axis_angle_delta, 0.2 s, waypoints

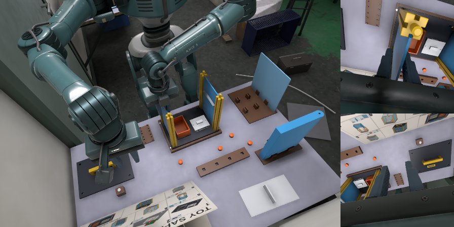R 605 -275 304, 0 0 -100, -6 -100 0, 32. L 411 -124 185, 1 0 -100, -1 100 0, 20. Base. Camera 843 -202 768, -57 13 -81, 35 93 -10

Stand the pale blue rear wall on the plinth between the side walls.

right position: 0.0 0.0 0.0
left position: 0.0 0.0 0.9
base: 0.0 0.0 0.0
